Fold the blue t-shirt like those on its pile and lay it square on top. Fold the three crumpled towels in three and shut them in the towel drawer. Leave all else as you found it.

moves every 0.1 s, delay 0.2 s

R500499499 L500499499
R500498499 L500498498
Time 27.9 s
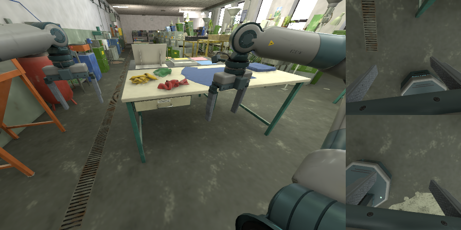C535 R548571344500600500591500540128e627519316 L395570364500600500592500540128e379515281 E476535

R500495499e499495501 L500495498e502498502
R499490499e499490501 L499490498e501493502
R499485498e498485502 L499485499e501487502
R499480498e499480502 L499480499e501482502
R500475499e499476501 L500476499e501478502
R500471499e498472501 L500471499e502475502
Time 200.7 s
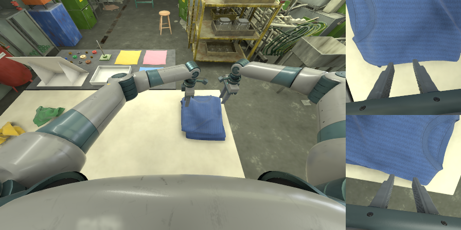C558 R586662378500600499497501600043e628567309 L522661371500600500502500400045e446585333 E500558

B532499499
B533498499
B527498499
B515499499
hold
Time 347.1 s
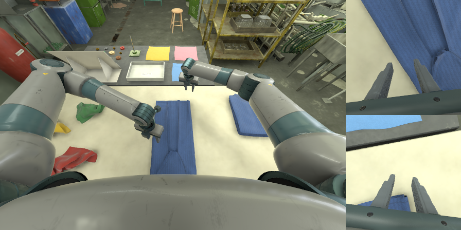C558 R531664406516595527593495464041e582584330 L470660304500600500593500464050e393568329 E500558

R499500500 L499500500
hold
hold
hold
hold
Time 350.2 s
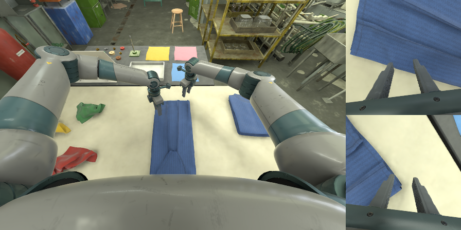C558 R523669399496600508569497572044e581582331 L473667358502600493545493411047e402560334 E500558

R496502493495478500500 L502503534500514499500e523508506
R497502493495478499500 L502504533500514499500
R497502493495479499500 L501504534500514500500
R497501493496479499500 L501504533500513500500
R497501493496479499500 L502503534500513500500
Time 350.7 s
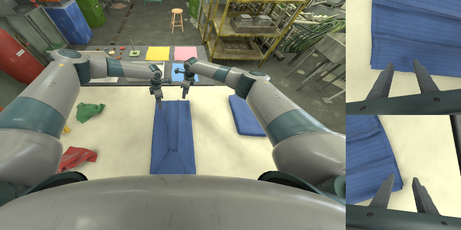C558 R522671396496600500543502590044e577582332 L474669373502600491527491404047e410564336 E500558

R497501493496478499500 L502503534500513499500
R497502493496479499500e480498503 L502504532500513499500
R498501493496482500500 L501503527500511499500
R499500495497487500500 L501502520500509500500
L500501511
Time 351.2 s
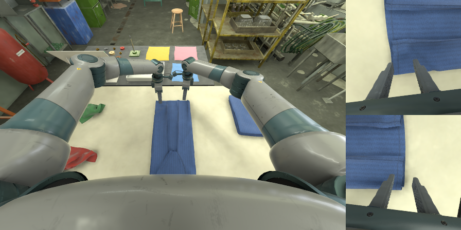C558 R520672394498600492513508599044e571582333 L475672388501599489507489401047e421569337 E500558

hold
R500499498500499499500
L500498499501500500500
hold
hold
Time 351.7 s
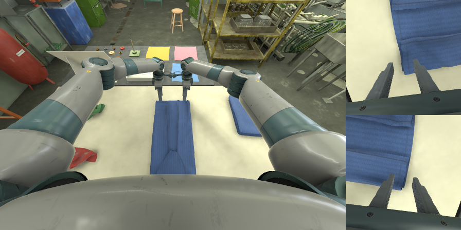C558 R520672393499599489501511599044e569582333 L475673393500599489499489401047e428572337 E500558

R500503500500500500503 L500503499500500500500
R500507500499500500504 L500507499499500500500
R500513501498500500500 L500513498498500500500
R500516501498500500500 L500516498498500500500
R500519500498500500500 L500519498498500500500
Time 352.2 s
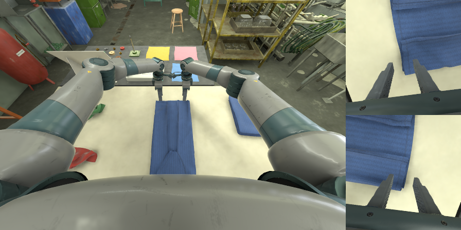C558 R520673393500599489501511599048e567582333 L475673393500599489499489401047e428573337 E500558

R500519499 L500519498
R500516498 L500516498
R501511498500500500500 L500512498500500500500
R500506496 L500506496499500500500
R500502494499500500494 L500502494499500500495
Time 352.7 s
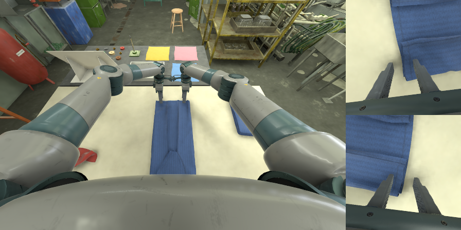C558 R520681394500599486501514599048e560587332 L475681393500599486499486401047e434579335 E500558

R500500492498500500500 L500500492498500500500
R500500490497500500485 L500500491498500500491
R500500491497500500500 L500500491497500500500
R500499491497500500492 L500499491497500500492
R500499491497500500500 L500499491497500500500
